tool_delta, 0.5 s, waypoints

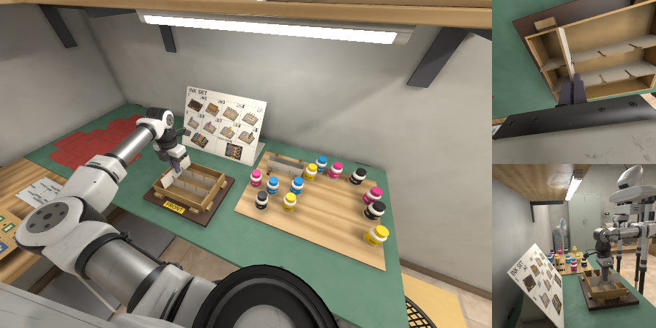R -281 523 479, -3 100 -6, 91 0 -41, 2. Base. Head 14 46. Camera 623, 0 72 70, 100 0 0

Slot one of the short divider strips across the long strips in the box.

R500501532500506500501 B500500500
